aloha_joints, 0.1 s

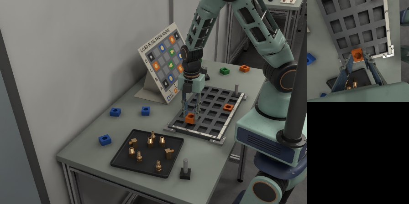R joints -49 29 -42 135 39 29 51, 358 66 79, -1 -1 -100, -96 -27 1, 35. Torso joints 433. Base. Camera -341 1027 871, 59 -62 -53, -74 -67 -4
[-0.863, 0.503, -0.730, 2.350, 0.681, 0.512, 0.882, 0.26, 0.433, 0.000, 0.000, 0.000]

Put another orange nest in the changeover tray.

[-0.842, 0.516, -0.693, 2.354, 0.716, 0.490, 0.863, 0.17, 0.433, 0.000, 0.000, 0.000]
